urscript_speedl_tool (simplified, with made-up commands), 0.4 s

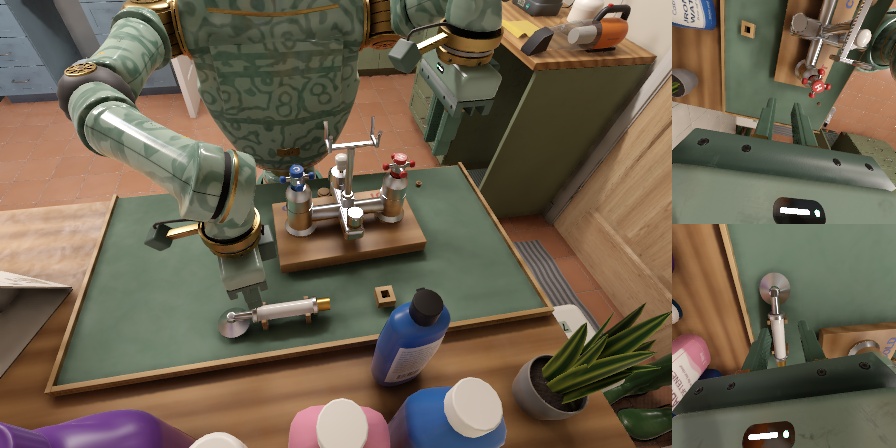R -113 450 256, 1 100 0, -34 0 94, 39. L 153 291 410, 0 100 1, -21 -1 98, 22. Base. Camera 1440, 2 76 65, 100 -3 0

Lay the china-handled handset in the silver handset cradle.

right: speedl(in_tool([-0.071, -0.042, 0.039, 0.01, 0.01, 0.38]), a=5)
right: rq_move(165)
left: speedl(in_tool([-0.189, -0.104, 0.090, 0.00, 0.00, 0.00]), a=5)
left: rq_move(204)
set_base([0.000, 0.000, 0.000])
